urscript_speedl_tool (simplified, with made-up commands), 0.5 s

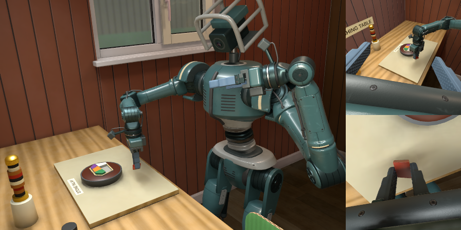R -178 560 1117, 1 100 0, -30 0 95, 25. L 128 194 849, -86 22 46, 50 24 83, 110. Base. Camera 649, -2 31 95, 100 6 0

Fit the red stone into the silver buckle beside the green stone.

right: speedl(in_tool([0.181, 0.092, -0.010, 0.00, -0.01, -0.95]), a=5)
right: rq_move(205)
left: speedl(in_tool([0.000, 0.000, 0.000, 0.00, 0.00, 0.00]), a=5)
left: rq_move(0)
set_base([0.000, 0.000, 0.000])
